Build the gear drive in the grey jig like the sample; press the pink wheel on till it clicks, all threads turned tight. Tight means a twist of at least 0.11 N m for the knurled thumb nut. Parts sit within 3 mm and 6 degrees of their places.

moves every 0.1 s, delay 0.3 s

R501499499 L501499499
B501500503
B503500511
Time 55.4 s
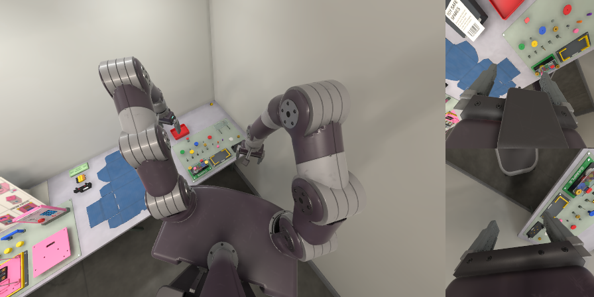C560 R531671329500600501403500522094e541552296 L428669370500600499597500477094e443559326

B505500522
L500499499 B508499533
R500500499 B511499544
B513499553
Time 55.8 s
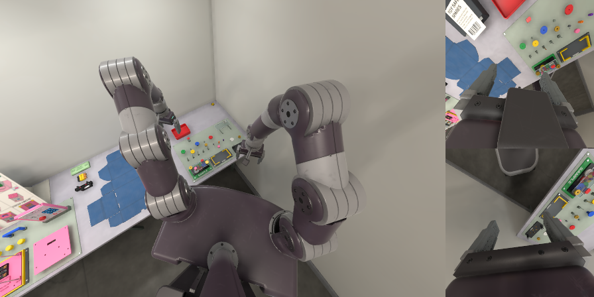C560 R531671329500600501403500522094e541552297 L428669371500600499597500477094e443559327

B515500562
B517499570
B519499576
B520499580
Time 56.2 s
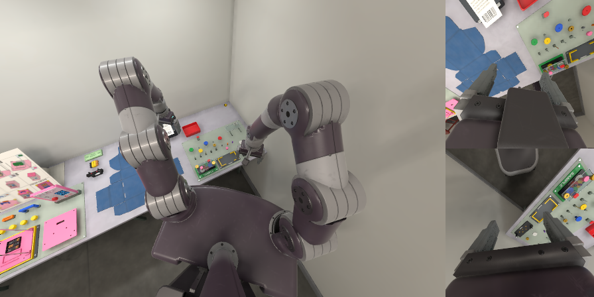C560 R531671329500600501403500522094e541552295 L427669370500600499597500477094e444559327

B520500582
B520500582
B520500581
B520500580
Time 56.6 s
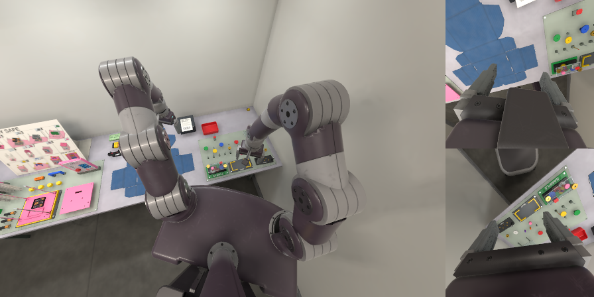C560 R530671329500600501403500522094e540552296 L427669370500600499597500477094e443559326

B519499577
B517499570
B515499564
B514500556
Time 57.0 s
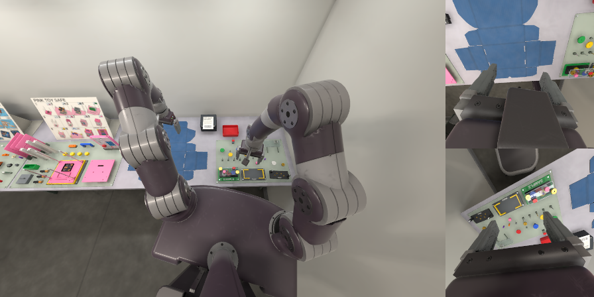C560 R531671329500600501403500522094e542552294 L428669370500600499597499477094e445559327

B511500546
B509500536
B506499525
B504499514
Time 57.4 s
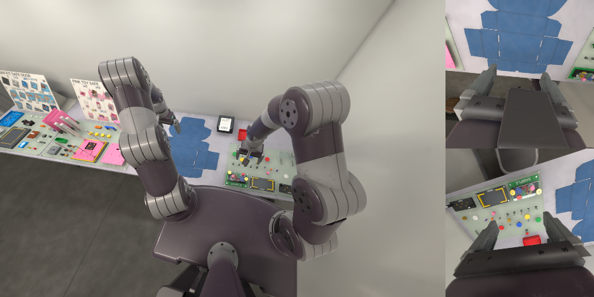C560 R531671329500600501403500522094e541552295 L428669370500600499597499477094e444559326

hold
hold
hold
hold
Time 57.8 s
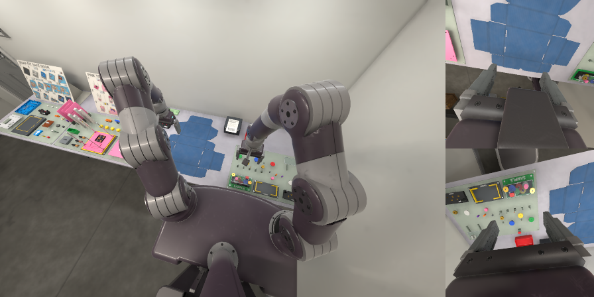C560 R531671329500600501403500522094e541552296 L428669370500600499597499477094e443559326

hold
hold
hold
hold
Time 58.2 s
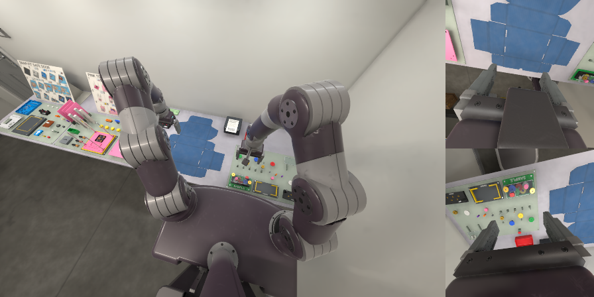C560 R531671329500600501403500522094e541552296 L428669370500600499597499477094e443559326

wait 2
R501502499 L501501499
R501508499e500509501 L501508499e500509501
R501516499e500517500 L501516499e500518501
R501523499e500523501 L501523499e500524501
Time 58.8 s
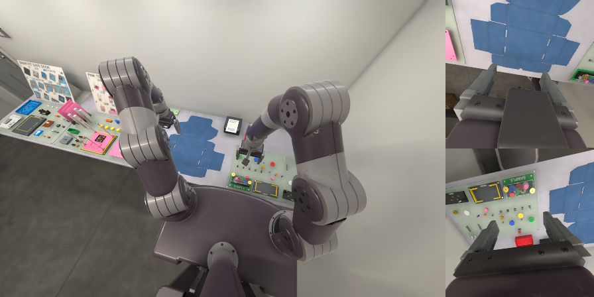C560 R531671329500600501403500522094e541552296 L428669370500600499597500477094e443559326

R500526499e499525503 L500525499e499525502
R500524499e499524502 L500523498e499524501
R500520499e500522500 L501520498e500522500
R501515498e501518496 L501515499e501519498
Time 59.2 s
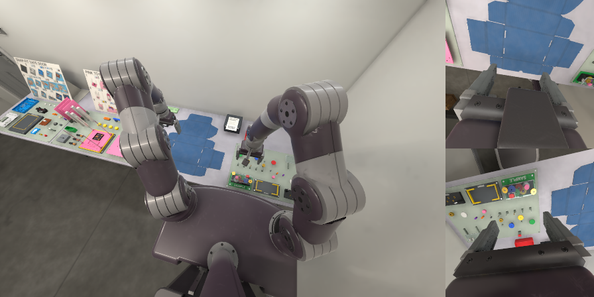C560 R531673329500600501403500522094e540553298 L428671370500600499597499477094e443560327

R501508498e501511496 L501507499e501512498
hold
hold
hold
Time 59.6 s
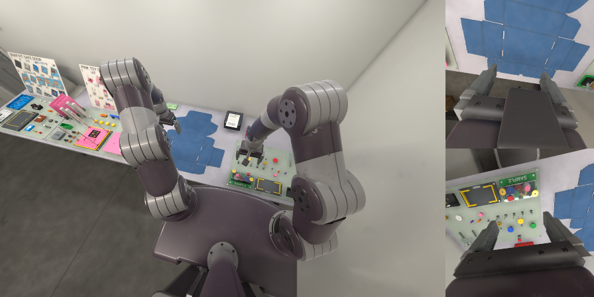C560 R531672329500600501403500522094e541551297 L428670370500600499597500477094e443559326

R501500499
hold
hold
Re501502497 L501498498e501502498
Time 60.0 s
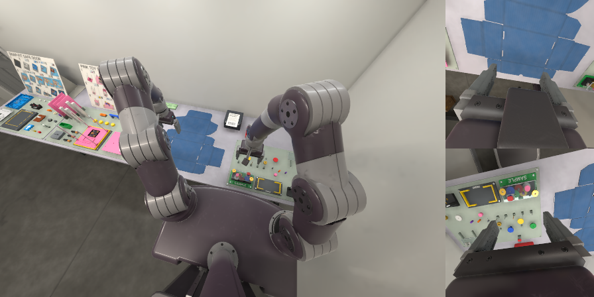C560 R531671329500600501403500522094e541552296 L428669370500600499597500477094e443559326

Re502503494 Le501504496
Re502504492 Le502506495
R501498499e502505491 Le502506494
Re503507489 Le502508493
Re503508488 Le503509492
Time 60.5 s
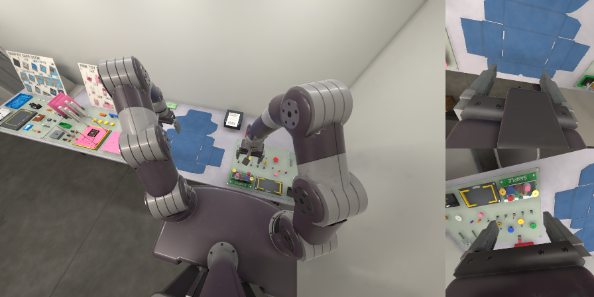C560 R531669329500600501403500522094e541551294 L428667370500600499597499477094e443558325

Re503509488 Le503510492
Re503510488 Le503511492
Re503511488 Le503511492
R500499499e503511488 Le503511492
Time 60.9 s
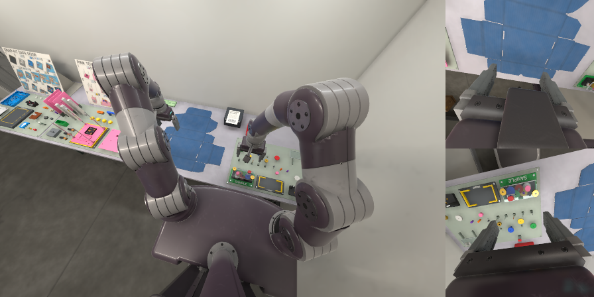C560 R531662329500600501403500522094e543547290 L428660370500600500597500477094e445555322

Re503511488 Le503511492
Re503512489 Le503512493
R501500498e503512489 Le502512493
Re503512490 Le502512493
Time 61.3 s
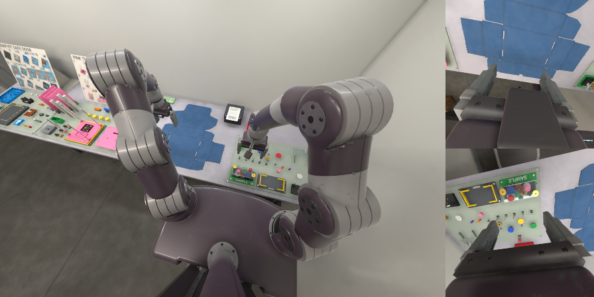C560 R531654329500600501403500522094e544543284 L428652370500600500597500477094e446551318

R501500499e503512490 L501500498e502512494
Re502511492 Le502511495
Re501508496 Le501507497
hold
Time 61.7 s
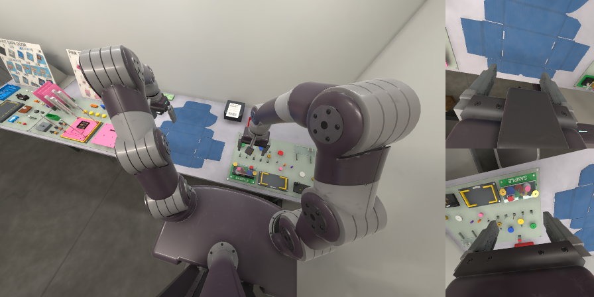C560 R531647329500600501403500522094e545540281 L428645370500600500597500477094e447548316

hold
hold
hold
hold
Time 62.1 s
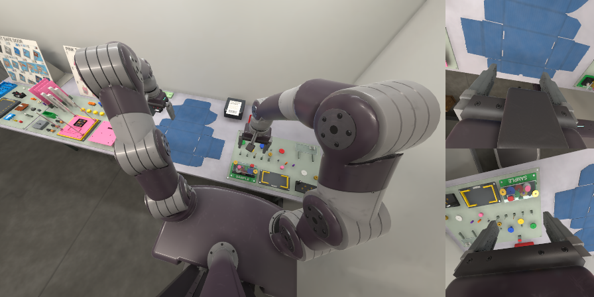C560 R531643329500600501403500522094e546539278 L428641370500600499597500477094e447547314

R505500497500500500460
R512500494500500500460
R526500488500501500460
R539500483500502500478
R548500479
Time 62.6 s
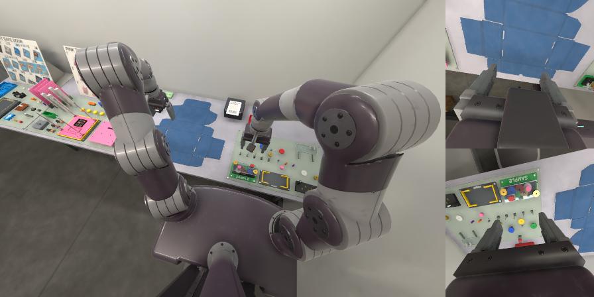C560 R533643328500600501403500522054e547539278 L428641370500600499597499477094e447547314

R552502478500502500500
R553509478
R554519478500502499500
R553532478499502499500
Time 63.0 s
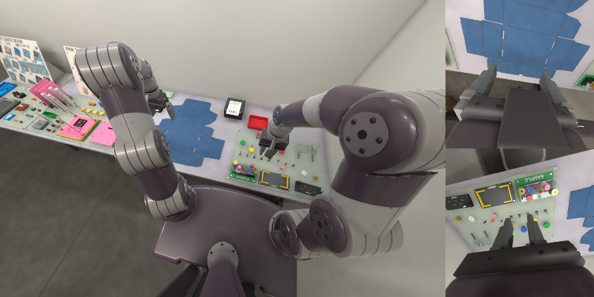C560 R551644321499600501403499525032e554536272 L428641370500600499597499477094e447547314

R553542478499502499500
R553548478500502499500
R553549478
R546541480500501499500
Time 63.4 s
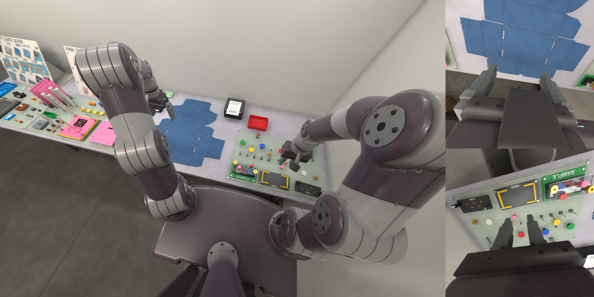C560 R573656313499600500404499527032e563540276 L428641370500600499597499477094e447547315

R536530484500501499500
R522516490500501498500
R510506495
hold
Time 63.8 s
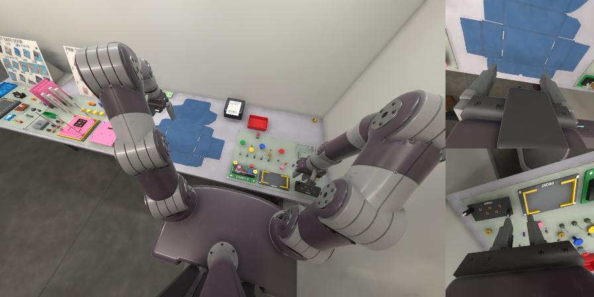C560 R592673306498600500404498529032e579550285 L427641370500600499597500477094e447547314

hold
hold
hold
hold
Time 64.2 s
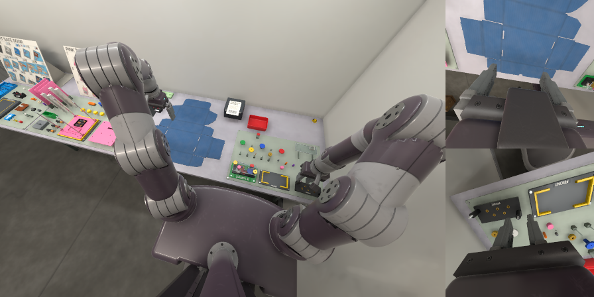C560 R595674305500600500405500530032e581551285 L427641370500600499597500477094e447547314

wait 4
R501504498
R502510498
R502519498
R502524499501499500500
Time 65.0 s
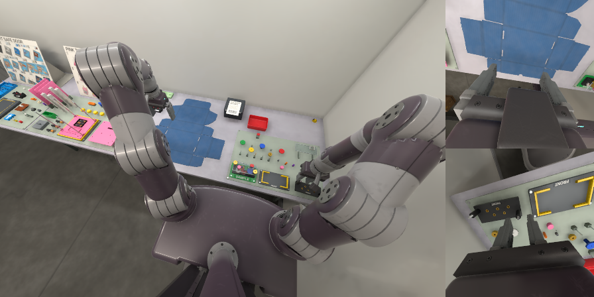C560 R595675305500600500404500530032e581551286 L427641370500600499597500477094e447547314

R501521498
R501514499
R500507499
R500502499
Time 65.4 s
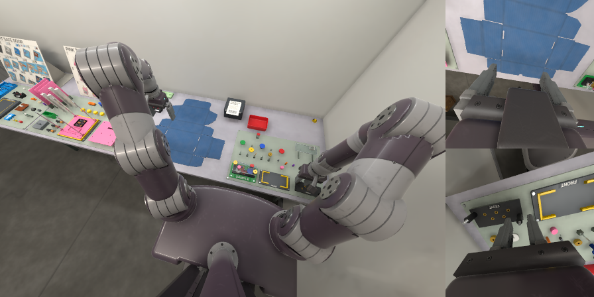C560 R595683305500600500404500529032e586558290 L427641370500600499597500477094e447547314

hold
hold
hold
R500499499500500500468
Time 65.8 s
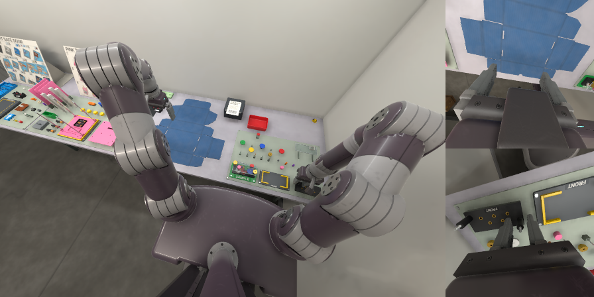C560 R595686304500600501404500529032e587560291 L427641370500600499597500477094e447547314

hold
hold
hold
R500496499
R500489499
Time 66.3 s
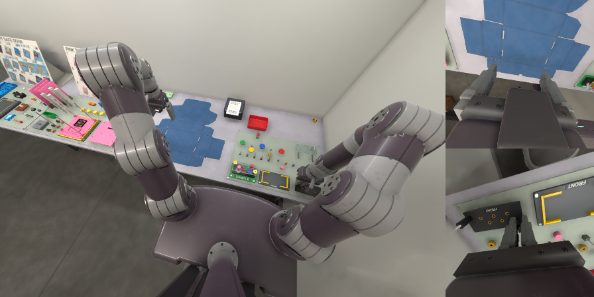C560 R595686304500600500404500529012e587560291 L427641370500600499597500477094e447547314

R499482500
R498479499
R492483501
R481491505499499500500
R468497509
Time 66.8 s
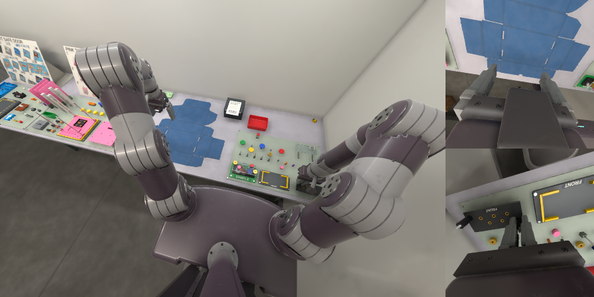C560 R595681305500600501404500529012e584555288 L427641370500600499597500477094e447547314

R456499512500498500500
R448500514500497500500
R445500515
R447499515500498501500
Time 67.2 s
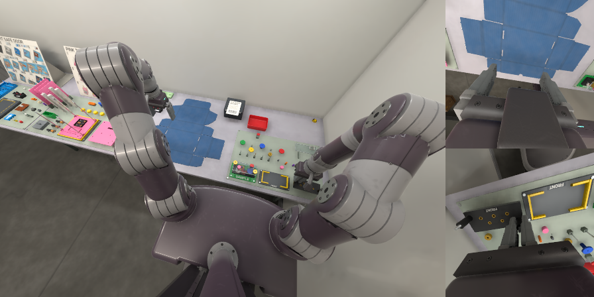C560 R585677307500600500404501528012e574552290 L427641370500600499597500477094e447547314

R451499514500498501500
R461502510500498501500
R475506506
R489506502
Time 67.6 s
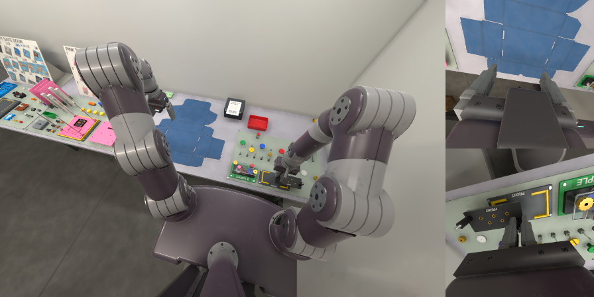C560 R566677313501600499403501525012e563552294 L428641370500600499597500477094e447547314

R497503501
hold
hold
hold
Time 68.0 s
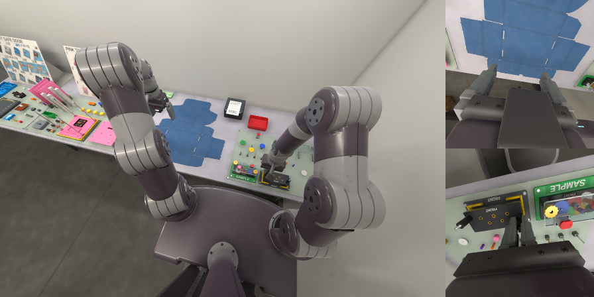C560 R554679316500600499403501523012e555554297 L428641370500600499597500477094e447547314

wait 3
R501501498
R501502498
R502504498
R502504498
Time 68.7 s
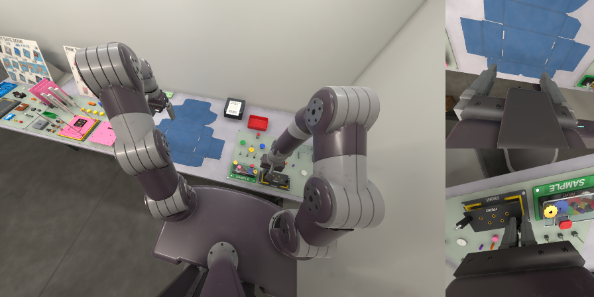C560 R554680316500600499403500523012e555554297 L428641370500600499597500477094e447547314

R501504498
R501504498
R501504498
R501504499
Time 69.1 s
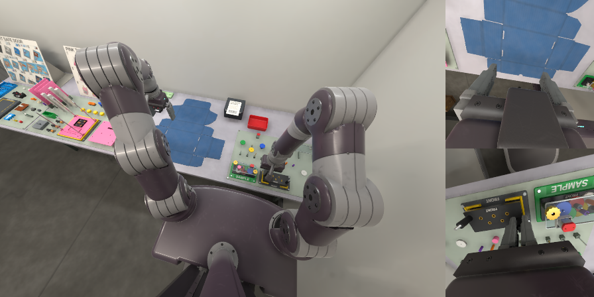C560 R555681315500600499403500523012e555556298 L428641370500600499597500477094e447547314

R500504499
R501506499
R501504499
R500499499
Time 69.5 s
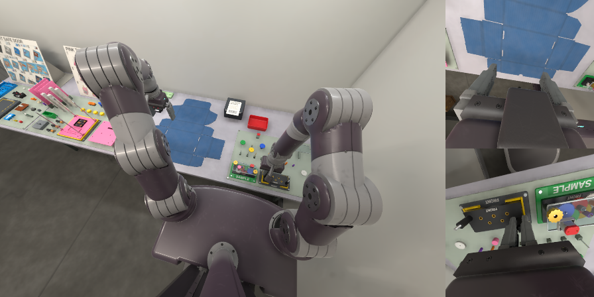C560 R555683315501600499403501523012e555558300 L428641370500600499597499477094e447547314

hold
hold
R501499499
hold
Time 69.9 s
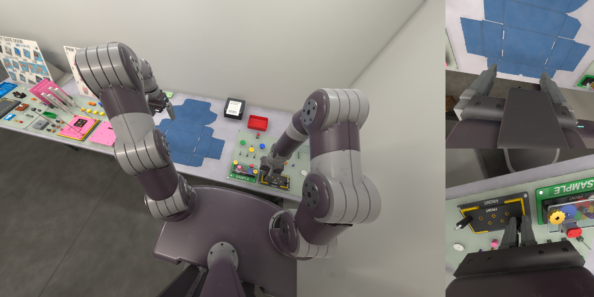C560 R555684315500600500403500523012e555558301 L428641370500600499597500477094e447547314

hold
R501499499500500500514
hold
hold
R500500499
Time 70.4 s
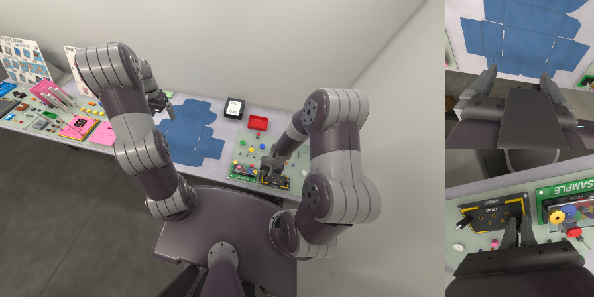C560 R555684315500600499403500523012e555558300 L428641370500600499597500477094e447547314

hold
hold
R501492499
R501484499
R500474498
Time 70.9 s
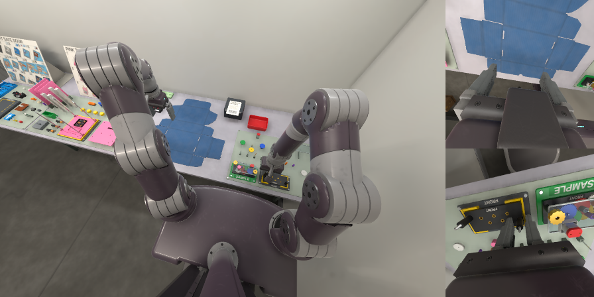C560 R555684315500600499403500523026e555558301 L428641370500600499597500477094e447547314

R500469499
R500477500500502500500
R499490503500507500500
R497497507500517500500
